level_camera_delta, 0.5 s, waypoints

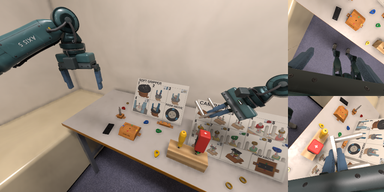R 289 291 341, -55 77 32, -27 -53 80, 8. L -234 176 377, 0 100 0, 100 0 -5, 110. Base. Head 3 31. Camera 595, 0 51 86, 100 0 0

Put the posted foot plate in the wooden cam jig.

R500500500500500500494 L500500500 B544580433
